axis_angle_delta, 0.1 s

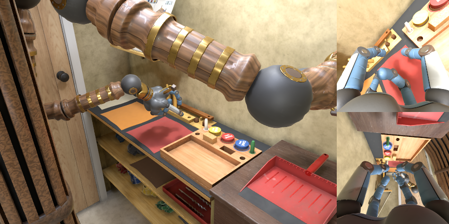R 643 -412 1089, -7 64 -76, -76 46 46, 35, tips 0 -28 179, 28 0 179, 0 27 179, -27 0 179. L 561 51 941, 74 -2 -67, -2 -100 0, 75, tips 0 45 179, 40 0 179, 0 -49 179, 26 0 114. Base. Camera -171 -857 1531, 54 71 -46, 78 -63 -5

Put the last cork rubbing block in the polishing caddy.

right position: 0.0 0.0 0.0; gripper: 3.5; thumb: 0.0 0.0 -0.1; index: 0.0 0.0 -0.1; middle: 0.0 -0.1 0.0; ring: 0.0 0.0 -0.1
left position: 0.1 5.0 -0.2; rotation: 0.03 -0.37 -0.93 1.1; gripper: 7.5; thumb: 0.0 0.0 0.0; index: 0.0 0.0 0.0; middle: 0.0 0.0 0.0; ring: 0.0 0.0 0.0
base: 0.0 0.0 0.0
